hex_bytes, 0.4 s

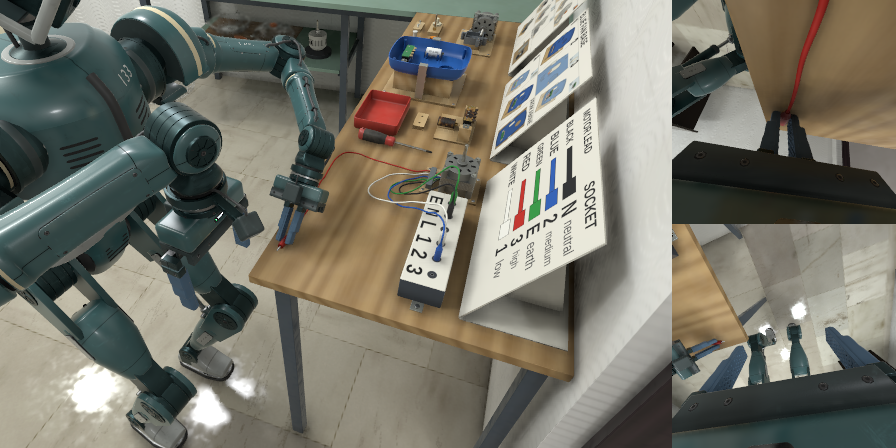R -155 488 404, 0 100 0, -43 0 -90, 110. L -97 714 677, -31 74 -60, 89 0 -46, 12. Base. Camera 730, 1 71 71, 100 -1 0

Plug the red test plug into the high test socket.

8008008008008008000007C380F7B27E3854839FFF800800800
